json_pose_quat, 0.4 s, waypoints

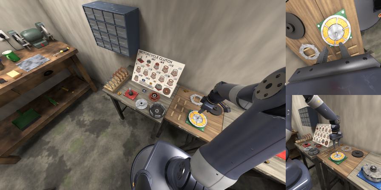R 473 9 117, 0 1 -100, -99 15 0, 38. Base. Camera 2 192 715, 49 31 -81, 53 -85 0
{"arm": {"position": [0.473, 0.009, 0.117], "rotation": [0.002, -0.654, 0.757, 0.002], "gripper": 0.038}, "base": [0.000, 0.000, 0.000]}

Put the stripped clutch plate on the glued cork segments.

{"arm": {"position": [0.582, 0.007, 0.089], "rotation": [0.001, -0.825, 0.565, -0.001]}}
